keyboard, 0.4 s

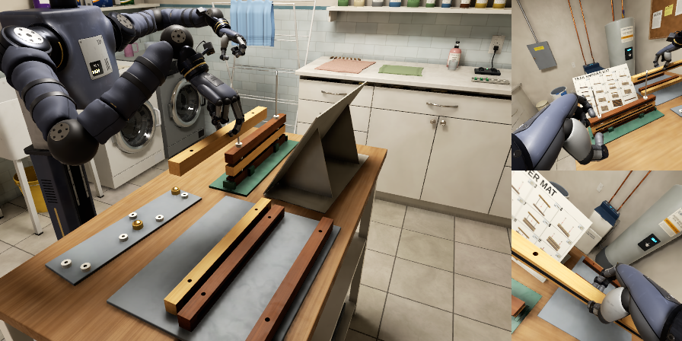R -78 309 820, 0 100 0, 90 0 -44, 22, tips 15 32 124, 23 69 125, 6 69 125, -9 41 59, -21 39 54. L -89 247 1365, -3 86 -52, -84 26 47, 19, tips 17 -23 106, 17 -71 107, 7 -44 74, -10 -40 66, -21 -39 59. Base. Camera 550, -1 46 89, 100 1 0

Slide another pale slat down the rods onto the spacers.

R> d26 r56 w75 x15
